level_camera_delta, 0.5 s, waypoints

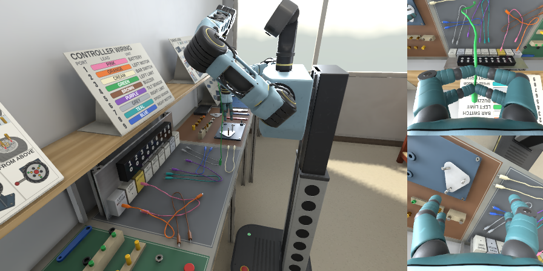R 118 482 1265, 0 100 0, 12 0 -99, 112, tips 19 -66 131, 19 66 131, -19 66 131, -19 -66 131. L 6 178 942, -32 94 10, -29 0 -96, 0, tips 19 5 108, 19 -6 107, -19 -7 109, -19 6 109. Base. Camera 660, -2 44 90, 100 4 0

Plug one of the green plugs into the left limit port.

R500500500500500500500t500500500i500500500m500500500r500500500 L500495499500500500500t500491492i500513489m500515488r500485487 B500500500
